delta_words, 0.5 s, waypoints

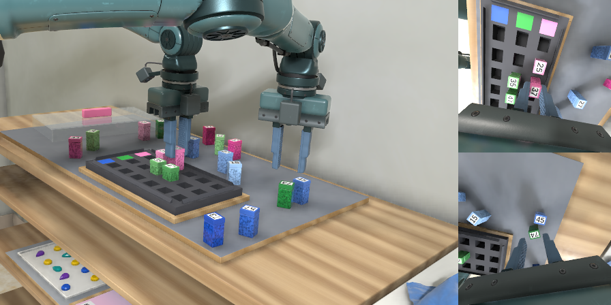R 120 266 840, 0 100 0, 95 0 -32, 34. L -83 286 944, -1 100 0, 72 0 69, 20. Base. Camera 358, 2 29 96, 100 -6 0

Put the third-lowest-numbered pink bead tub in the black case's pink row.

R away 1 L down 14 ccw 1 close 10 B499500500
